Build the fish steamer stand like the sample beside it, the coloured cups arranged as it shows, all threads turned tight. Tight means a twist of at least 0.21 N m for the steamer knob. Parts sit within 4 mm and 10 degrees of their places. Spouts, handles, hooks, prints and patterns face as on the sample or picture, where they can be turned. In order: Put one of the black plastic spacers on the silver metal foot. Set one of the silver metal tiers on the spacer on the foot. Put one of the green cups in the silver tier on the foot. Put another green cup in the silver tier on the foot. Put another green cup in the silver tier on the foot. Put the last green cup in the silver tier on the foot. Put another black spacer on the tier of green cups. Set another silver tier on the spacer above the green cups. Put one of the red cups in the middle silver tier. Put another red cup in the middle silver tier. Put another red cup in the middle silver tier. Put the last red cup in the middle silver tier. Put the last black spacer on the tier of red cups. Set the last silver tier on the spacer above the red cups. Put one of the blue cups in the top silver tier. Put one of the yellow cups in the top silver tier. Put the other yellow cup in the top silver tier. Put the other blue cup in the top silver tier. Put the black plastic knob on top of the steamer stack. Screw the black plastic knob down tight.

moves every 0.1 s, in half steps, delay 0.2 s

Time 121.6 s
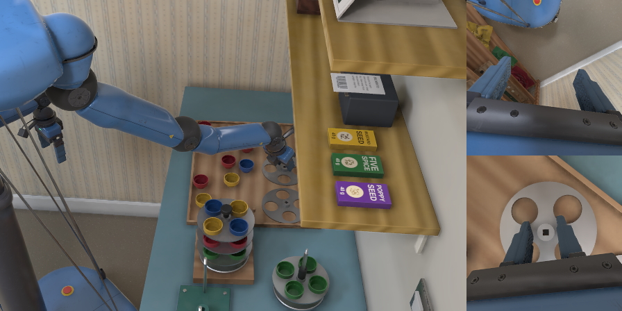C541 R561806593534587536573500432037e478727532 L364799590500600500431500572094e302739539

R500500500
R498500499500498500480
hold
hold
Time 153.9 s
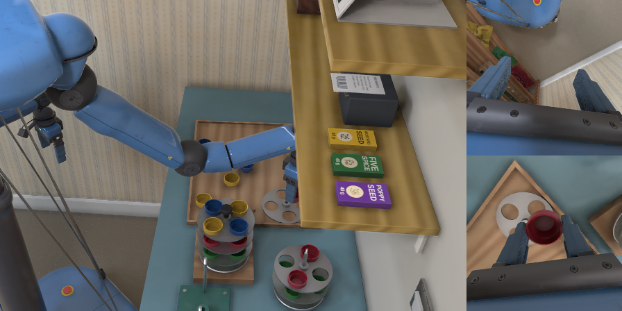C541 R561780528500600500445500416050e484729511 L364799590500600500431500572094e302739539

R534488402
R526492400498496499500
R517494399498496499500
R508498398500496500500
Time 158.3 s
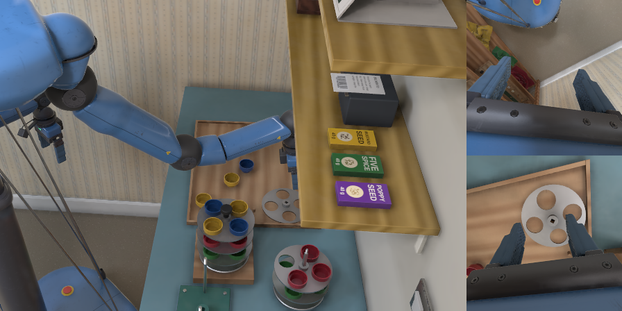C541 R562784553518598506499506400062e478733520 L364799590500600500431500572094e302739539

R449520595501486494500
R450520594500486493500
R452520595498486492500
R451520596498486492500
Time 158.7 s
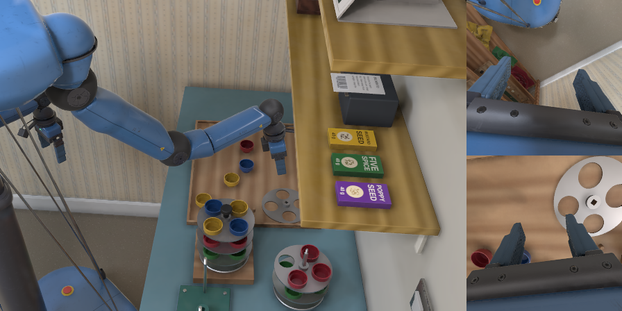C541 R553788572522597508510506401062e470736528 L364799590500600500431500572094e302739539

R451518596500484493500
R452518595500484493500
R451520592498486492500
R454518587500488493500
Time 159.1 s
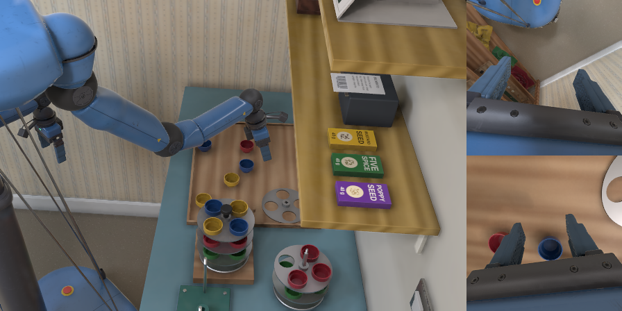C541 R540793596527596509523503403062e465735537 L364799590500600500431500572094e302739539

R464512569500490496500
R476508546500492496500
R489504523
R496500507
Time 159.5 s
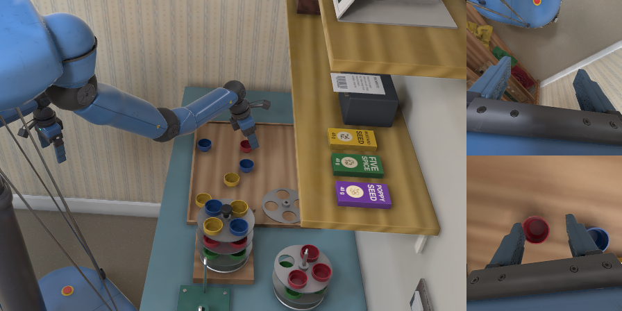C541 R531797614531594511532500405062e462730547 L364799590500600500431500572094e302739539

hold
hold
hold
hold
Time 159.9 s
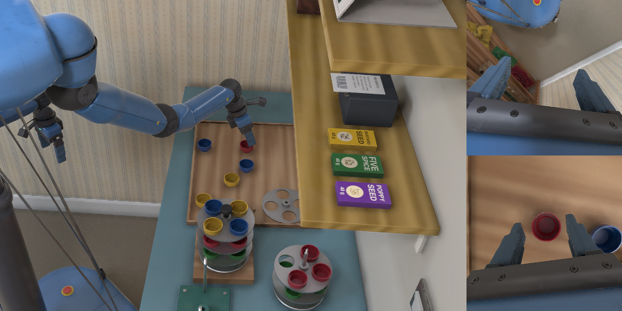C541 R529798617532594512533500406062e461729549 L364799590500600500431500572094e302739539

R500516500
R500532500
R501536498
R502530501
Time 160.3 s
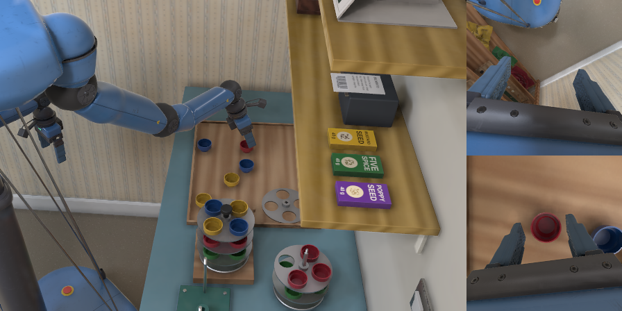C541 R529800617532594512533500406062e461728549 L364799590500600500431500572094e302739539

R502516501
hold
hold
R498498499500500500481
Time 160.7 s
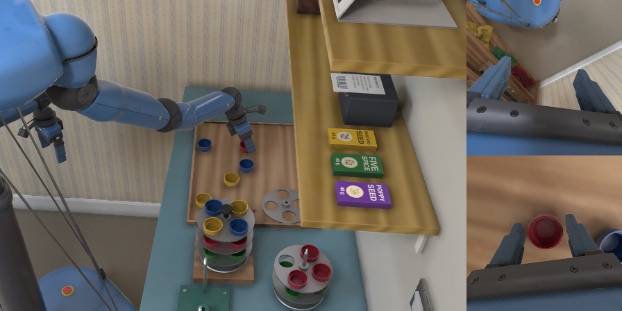C541 R529805617532594512533500406062e463725551 L364799590500600500431500572094e302739539

hold
hold
hold
R500500500
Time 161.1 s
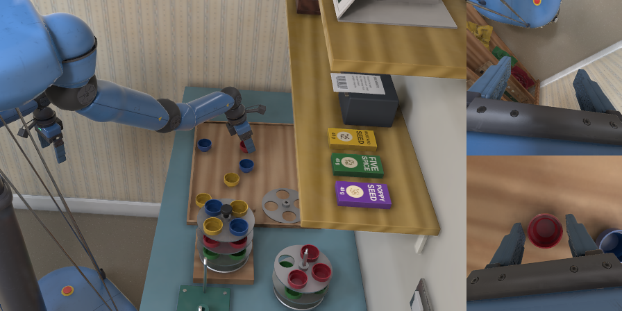C541 R529805617532594512533500406062e463726551 L364799590500600500431500572094e302739539

hold
R500496500
R501476498500500500493
R502456492500502500504
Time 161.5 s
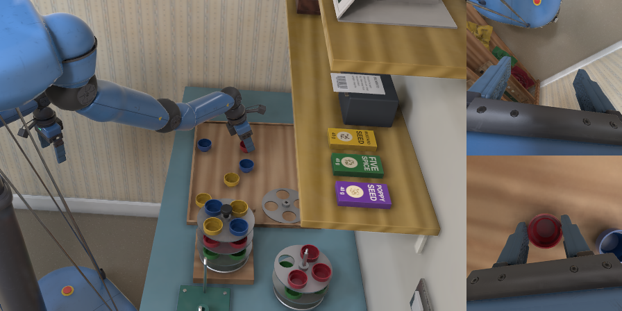C541 R529805617532594512533500406049e463726551 L364799590500600500431500572094e302739539

R506450457499508502500
R510454423499516502500
R515466402499520502500
R518474394499522502500
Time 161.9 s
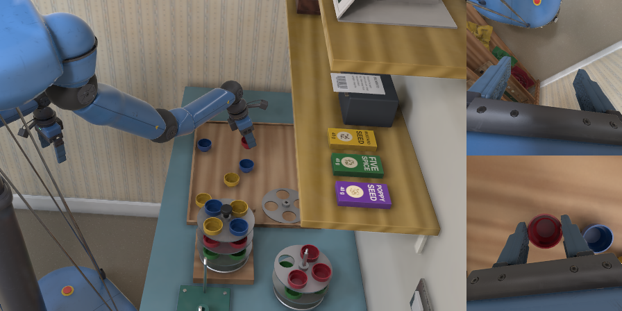C541 R530796611532594510529500404049e461731546 L364799590500600500431500572094e302739539

R519478393499522502500
R518478394499522502500
R518478394499522502500
R516478393499524502500
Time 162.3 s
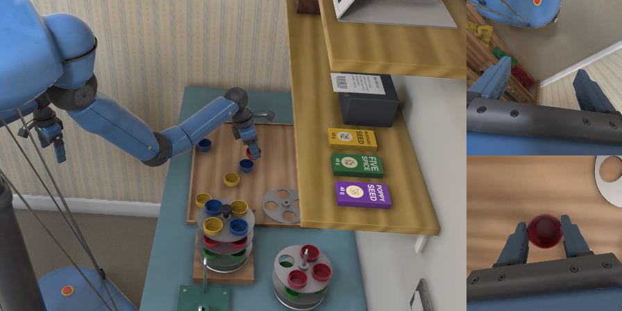C541 R534790588532594505514501401049e457741532 L364799590500600500431500572094e302739539

R516478393499524502500
R518478394497522501500
R518478394497522501500
R518478394498522499500
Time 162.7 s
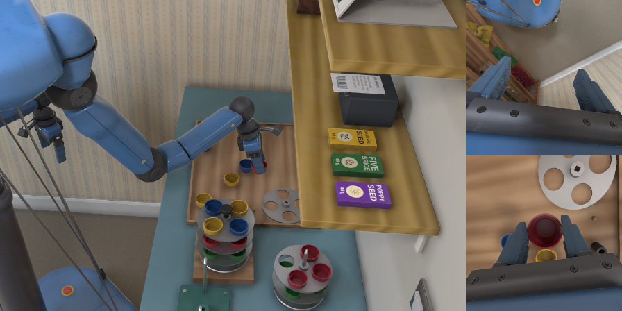C541 R537785565532595499496501400049e455747522 L364799590500600500431500572094e302739539

R518478394498522499500
R517478396498522499500
R517478396498522499500
R518478394499522497500
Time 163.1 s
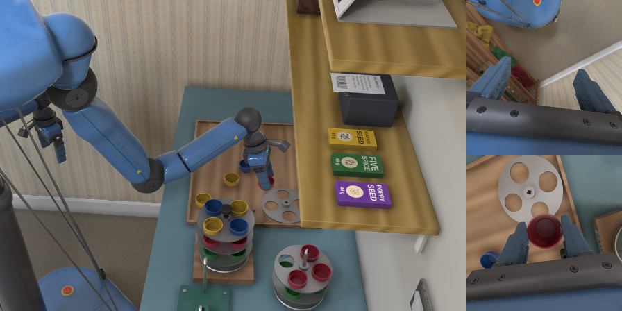C541 R541780541531595494480500402049e454749514 L364799590500600500431500572094e302739539

R516480393499520497500
R515486395498518499500
R517494396498514499500
R518500394498510499500
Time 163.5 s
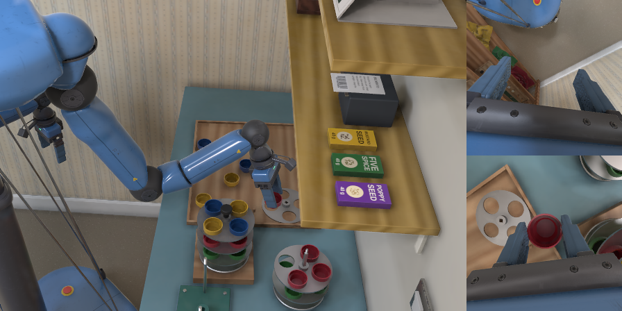C541 R545776518531594489465500406049e455750507 L364799590500600500431500572094e302739539

R518508394498508499500
R517512396
R515516400500502500500
R515518407
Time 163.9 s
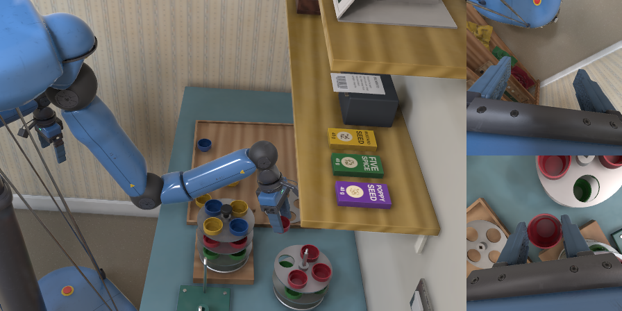C541 R549777494531594486458500409049e456750500 L364799590500600500431500572094e302739539

R512516428
R508508451
R502502476
R501500494
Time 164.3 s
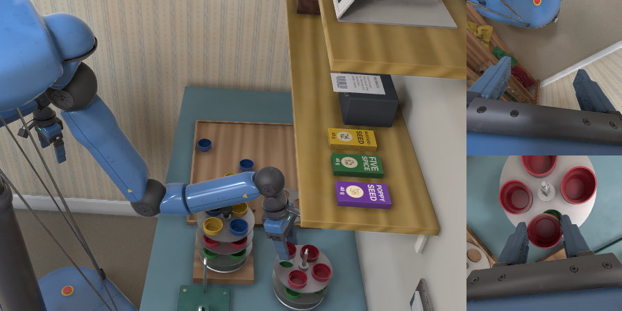C541 R552780476530594486457500410049e458749493 L364799590500600500431500572094e302739539

hold
hold
R497510501
R497522501
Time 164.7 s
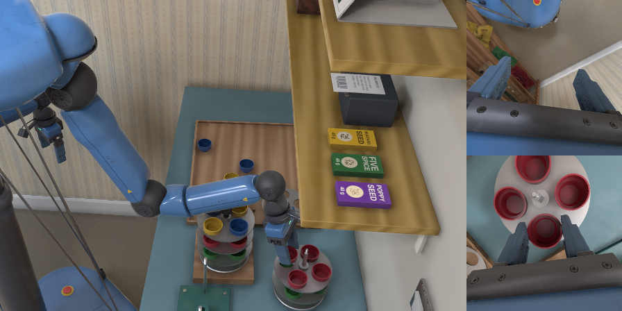C541 R552781474531594485457500410049e458749492 L364799590500600500431500572094e302739539

R499526502
R499520502500500500510
R499512502
R500502500
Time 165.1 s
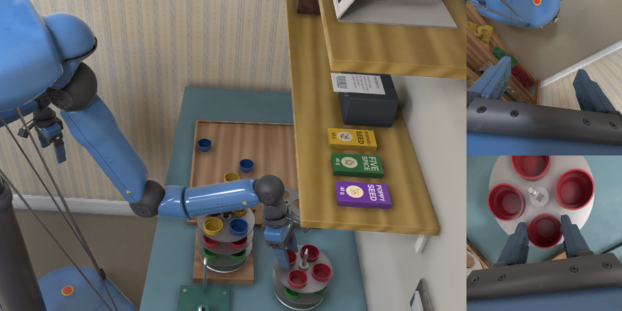C541 R552785474530594485457500410049e457749492 L364799590500600500431500572094e302739539

hold
R500496500
R501480505
R503464518499500497500
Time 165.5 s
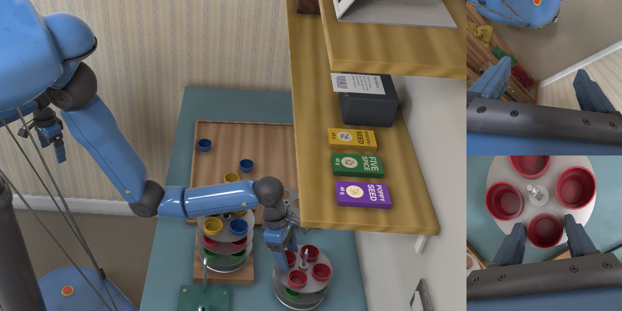C541 R552786475530594485457500410059e457750492 L364799590500600500431500572094e302739539

R503464550
R504474584498502499500
R505484603497502498500
R501492605498502496472
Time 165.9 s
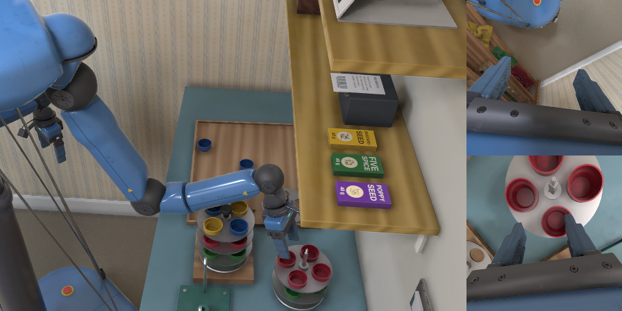C541 R552780482532594485457500410059e458749494 L364799590500600500431500572094e302739539

R490500601498502496500
R477508595496502495500
R460520585497500494500
R444532576499498495500
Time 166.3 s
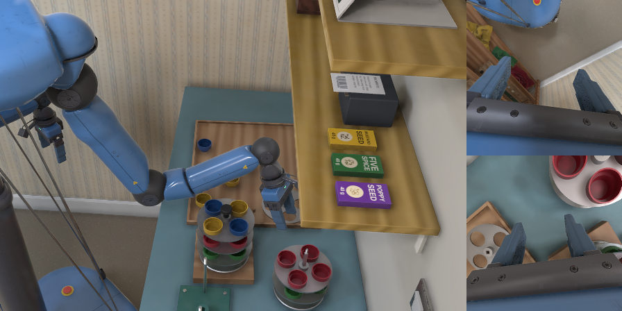C541 R551778505534592482455499411058e457749502 L364799590500600500431500572094e302739539

R435536571499498495500
R431538566497498494500
R429538563498500492500
R430538561500500493500
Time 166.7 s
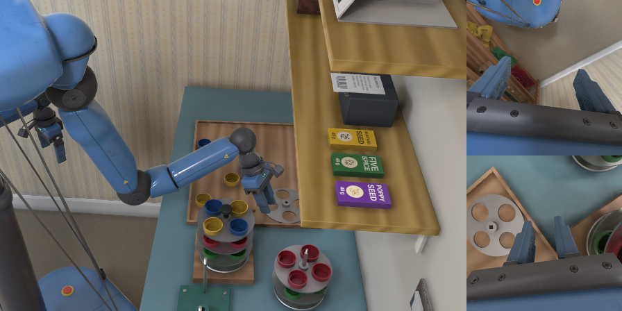C541 R539785522538590480456499410031e446753506 L364799590500600500431500572094e302739539

R431538559499498495500
R435536555499498495500
R447528543500498496500
R464518530499498497500
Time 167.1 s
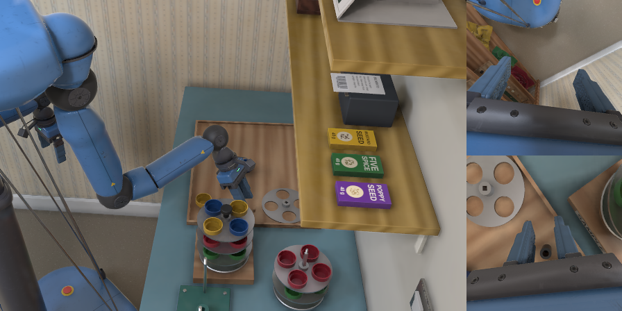C541 R523794536543588479457500410031e433756505 L364799590500600500431500572094e302739539

R483508513
R495504504
hold
hold
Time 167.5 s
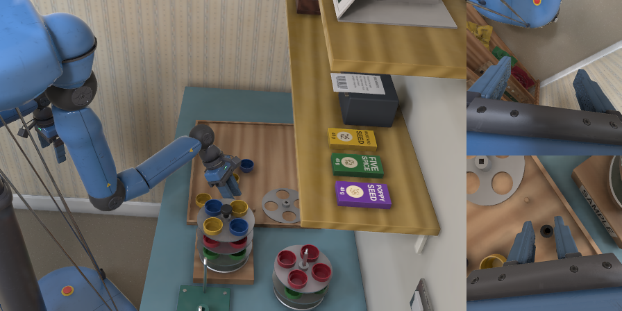C541 R516797541545586478457500410031e428757504 L364799590500600500431500572094e302739539

R498514499
R497528498
R497530498
R500526500
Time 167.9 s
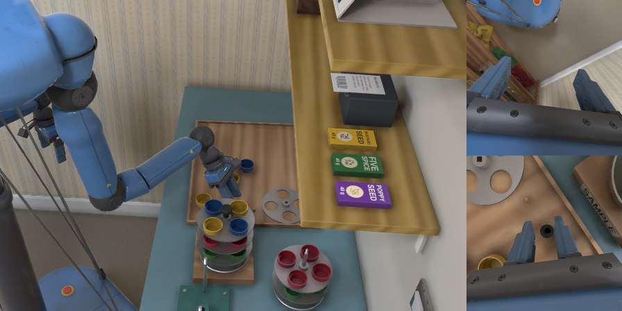C541 R516799541545587479457500410031e428757504 L364799590500600500431500572094e302739539

R500516500
hold
hold
R500498500500500500483
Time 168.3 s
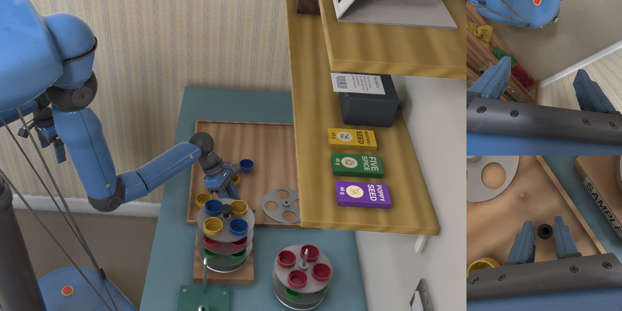C541 R516804541545587479457500410031e428757503 L364799590500600500431500572094e302739539

hold
R500500500
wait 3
R500496500
R500476500500500500504
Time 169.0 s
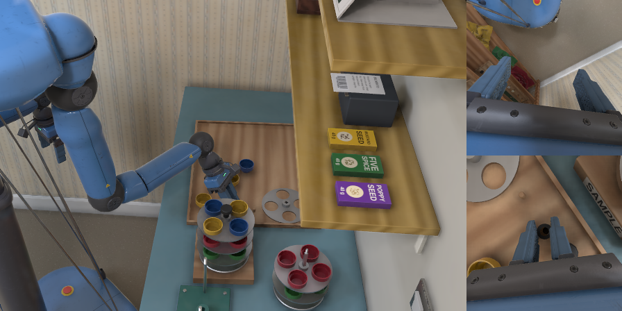C541 R516804541545587479457500410021e428757503 L364799590500600500431500572094e302739539

R504448498
R513424486
R523412472
R540422452
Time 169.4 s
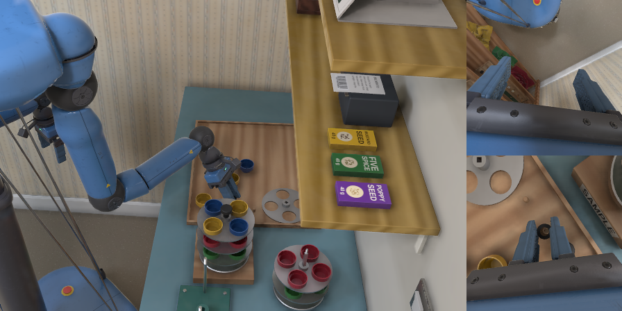C541 R516796540545587479457500410021e428757503 L364799590500600500431500572094e302739539

R556438436
R563448428
R565456424
R568458424
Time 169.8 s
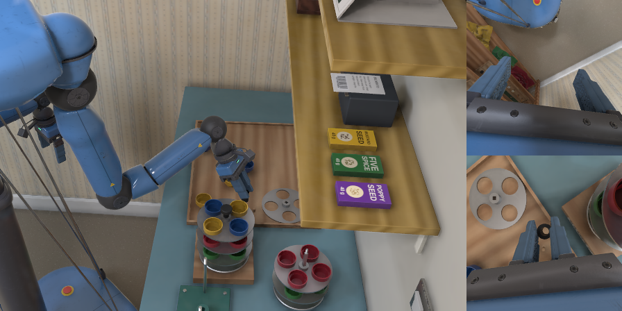C541 R526780529545587479457500409021e433756505 L364799590501600500431500572094e302739539

R567458421
R566458423
R566458423
R566458423
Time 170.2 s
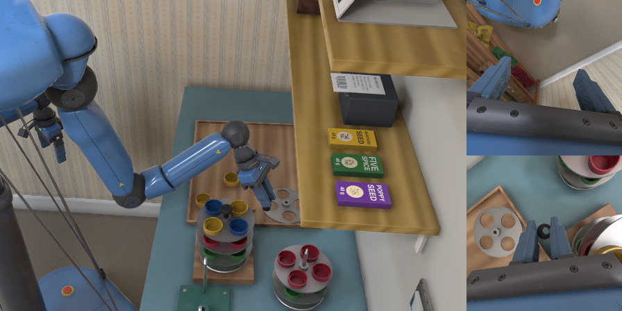C541 R541771511545587479457500410021e444754504 L364799590500600500431500572094e302739539

R566458423
R561462420
R553470413
R537484406500500500500
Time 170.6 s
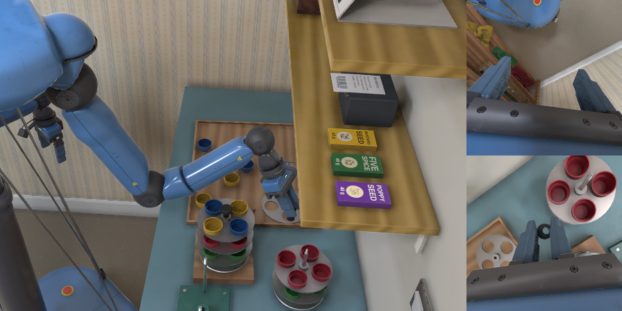C541 R556762494545587479457500410021e458749501 L364799590500600500431500572094e302739539

R520498405
R506506422
R498510448
R495508476
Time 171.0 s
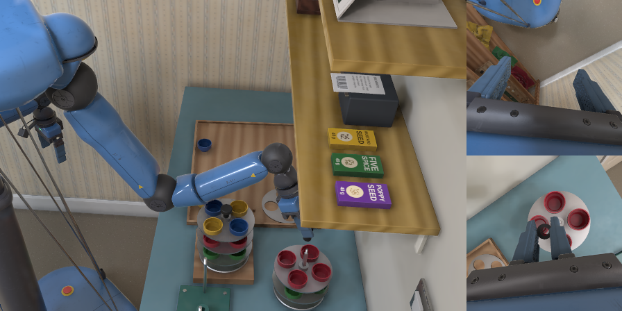C541 R563759474545587479457500410021e466745493 L364799590500600500431500572094e302739539

R496502495
hold
hold
hold
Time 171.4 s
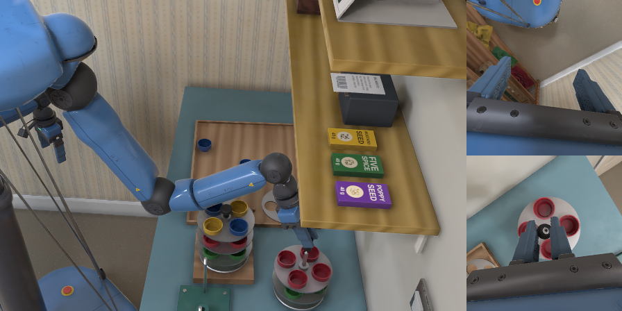C541 R563761469545587479457500410021e465745491 L364799590500600500431500572094e302739539

R500502500
R502506501
R502508501
R500510500
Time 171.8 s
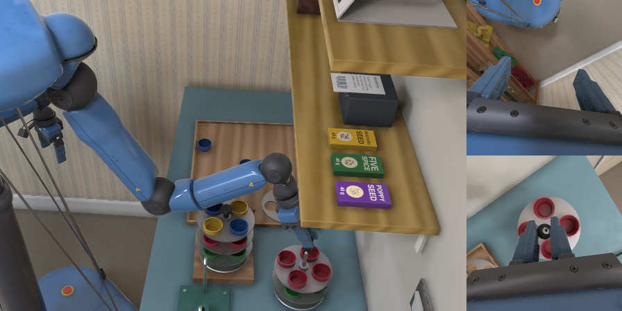C541 R563761469545587479457500410021e465745491 L364799590500600500431500572094e302739539

R500510500
R500510500
R498510499
R498510499
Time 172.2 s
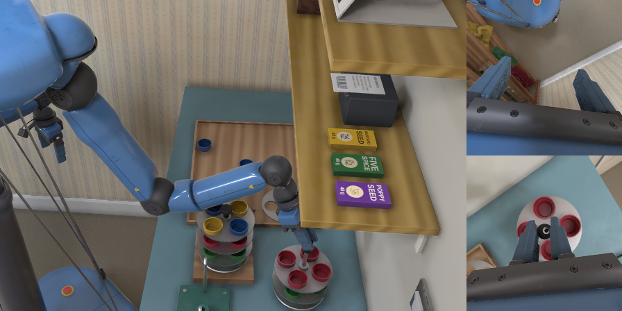C541 R563763469545587479457500410021e464746491 L364799590500600500431500572094e302739539

R500512500
R499512502
R499510502
R500508500
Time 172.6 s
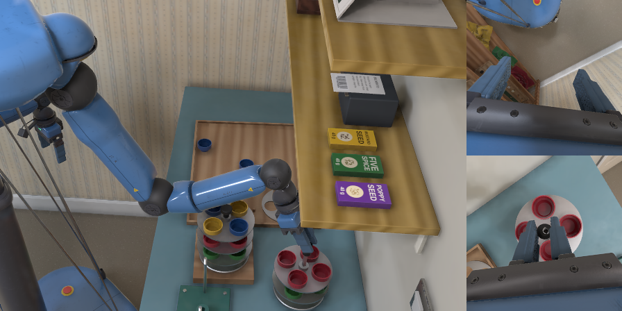C541 R563766469545587479457500410021e464746491 L364799590500600500431500572094e302739539

hold
hold
hold
R500516500
R500534500
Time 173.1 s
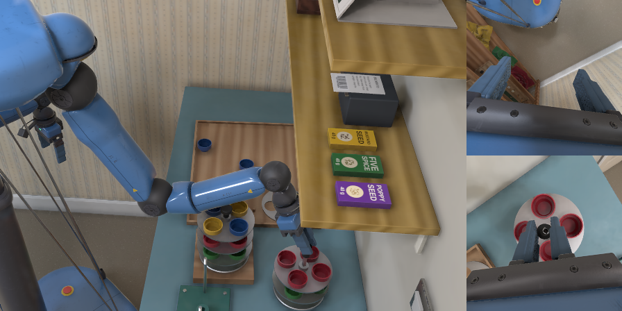C541 R563768469545587479457500410021e463747491 L364799590500600500431500572094e302739539

R500540500
R500538500
R500530500
R500520500500500500510
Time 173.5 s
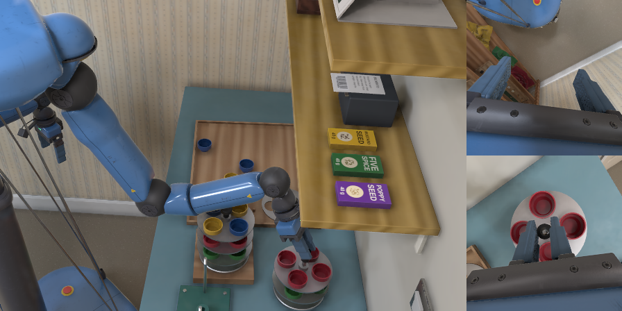C541 R563773469545587479457500410021e461747491 L364799590500600500431500572094e302739539

R500508500500500500509
hold
hold
hold
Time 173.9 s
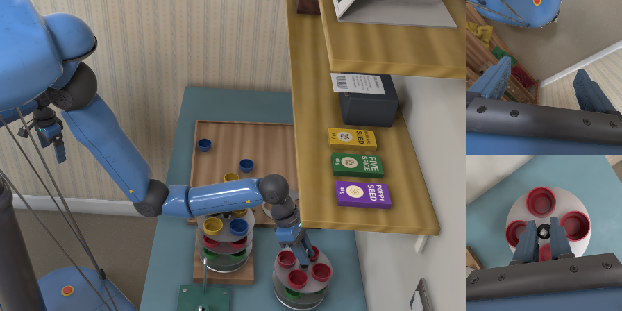C541 R563778469545587479457500410021e460748491 L364799590500600500431500572094e302739539

R500500500
R500494500
R500474500
R500452504
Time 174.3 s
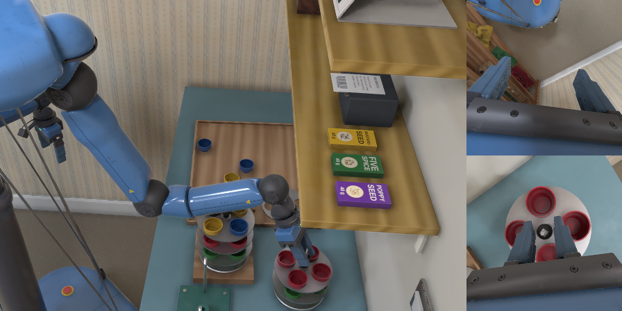C541 R563778469545587479457500410030e460748491 L364799590500600500431500572094e302739539

R499440530500498500500
R498446559500496500500
R497482584500494500500
R496522597500494500507
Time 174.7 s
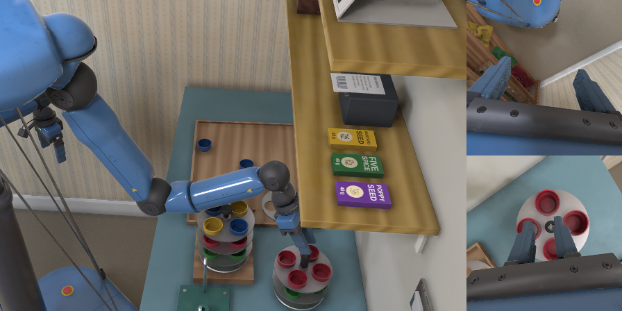C541 R563769472546587479458500409030e462747492 L364799590500600500431500572094e302739539

R496542602500494500500
R497546600500494500500
R497546600502492501500
R495546599500492500500
